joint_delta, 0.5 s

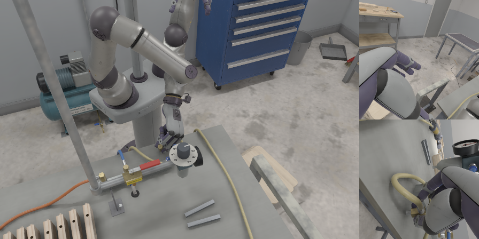R joints -20 25 113 96 -71 -105, 439 -286 945, -15 -60 -79, 94 -33 8, 0, tips 8 39 135, 23 62 137, 6 32 79, -11 28 71. L joints -78 -7 100 120 -90 -47, 253 42 1262, 55 -52 -66, -68 -74 2, 106, tips 17 12 136, 28 -115 137, 5 -116 138, -18 -116 134. Camera 891 -684 1754, -46 49 -74, 72 69 2

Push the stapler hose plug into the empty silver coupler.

R500500500500500499500t504515496i499489496m500499499r500500500
